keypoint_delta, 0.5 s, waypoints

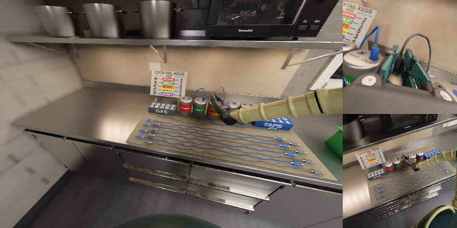R 318 410 750, -10 -2 99, 100 1 10, 18. Base. Camera 603, 0 59 80, 100 0 0

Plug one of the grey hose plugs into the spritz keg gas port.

R501495500517505503482504499 B500500499
